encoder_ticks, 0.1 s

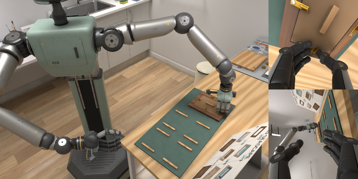R joints 76 12 -125 86 27 23 -104, 436 236 139, -17 98 -10, 0 -11 -99, 49, tips 0 -34 145, 23 33 147, 0 33 147, -23 33 147. L joints 16 104 -70 69 -40 23 48, 191 826 41, -2 12 -99, -91 42 7, 12, tips 0 16 145, 23 -12 146, 0 -14 147, -23 -13 147. Torso joints 740. Base. Camera 1032 339 904, -78 -1 -63, 3 100 -6
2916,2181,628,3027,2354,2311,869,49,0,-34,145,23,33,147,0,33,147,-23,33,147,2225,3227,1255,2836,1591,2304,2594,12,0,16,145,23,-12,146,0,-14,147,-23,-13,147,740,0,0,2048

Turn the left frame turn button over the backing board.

2916,2180,629,3026,2353,2311,870,50,0,-34,145,23,33,147,0,33,147,-23,33,147,2246,3201,1275,2810,1527,2288,2724,0,0,12,144,23,-20,149,0,-11,147,-23,-13,147,739,0,0,2048
